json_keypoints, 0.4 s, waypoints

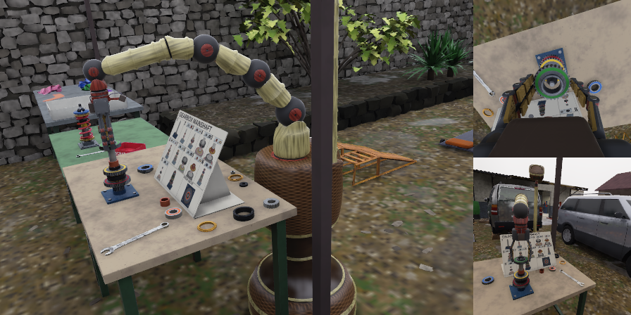R 758 -200 228, -1 0 -100, -20 -98 0, 81. Base. Camera 985 1333 670, -42 -84 -35, -88 48 -7
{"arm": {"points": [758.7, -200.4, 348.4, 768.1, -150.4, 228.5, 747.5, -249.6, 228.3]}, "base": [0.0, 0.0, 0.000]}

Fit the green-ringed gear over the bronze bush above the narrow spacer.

{"arm": {"points": [758.5, -200.2, 292.3, 766.8, -154.7, 172.4, 748.1, -244.7, 172.2]}, "base": [0.1, 0.0, 0.000]}
